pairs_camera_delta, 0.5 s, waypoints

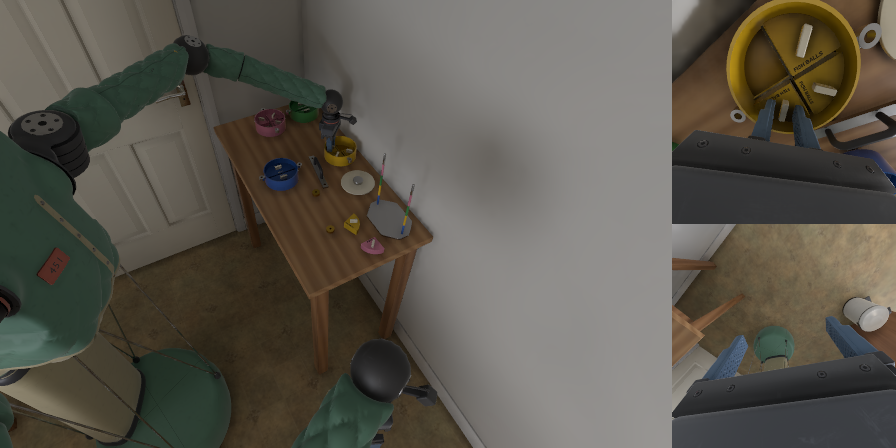R 61 345 756, -2 63 78, 6 78 -63, 110. L -20 -320 1656, -1 63 78, -30 74 -60, 26. Base. Camera 1129, 2 -63 -78

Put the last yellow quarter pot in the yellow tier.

R: position x=+0 y=+0 z=+0 | L: position x=+9 y=+8 z=-50 rotation rx=+0.0 ry=-1.1 rz=-1.4 | base forward=+0 left=+0 turn_left=+0.0
